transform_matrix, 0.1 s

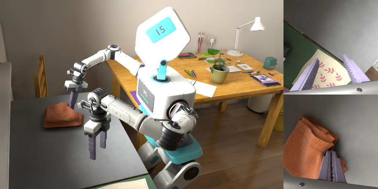R 467 -341 830, 26 8 -96, -92 -29 -27, 3. L 447 229 958, 0 0 -100, -71 -70 0, 69. Base. Camera 670 1104 1739, -36 -80 -49, -92 37 8
right matrix: 0.299 -0.919 0.256 0.467 -0.954 -0.288 0.081 -0.341 -0.001 -0.268 -0.963 0.830; gripper: 0.003
left matrix: 0.701 -0.713 -0.002 0.447 -0.713 -0.701 -0.001 0.229 -0.001 0.003 -1.000 0.958; gripper: 0.069
base: 0.000 0.000 0.000

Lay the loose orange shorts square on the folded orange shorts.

right matrix: 0.298 -0.921 0.249 0.465 -0.954 -0.287 0.082 -0.344 -0.004 -0.262 -0.965 0.824; gripper: 0.000
left matrix: 0.701 -0.713 -0.004 0.447 -0.713 -0.701 -0.001 0.229 -0.002 0.003 -1.000 0.958
